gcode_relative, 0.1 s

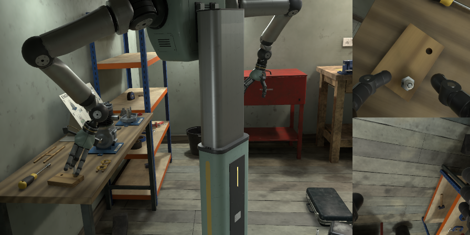R 94 -634 202, 26 5 -96, 62 76 21, 117, tips 0 -68 145, 23 67 147, 0 67 147, -23 67 147. L 359 390 86, 36 41 -84, 80 -60 5, 47, tips 0 33 145, 23 -102 129, 0 -31 147, -23 -100 131. Base. Camera -784 1034 596, 64 -72 -27, -76 -65 -5

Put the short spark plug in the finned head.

T1 G91 G1 X0.1 Y-0.4 Z-0.3 A0.0 B0.0 C0.0 S117.7
T2 G91 G1 X-0.9 Y-1.3 Z0.2 A0.5 B0.1 C-0.3 S46.9
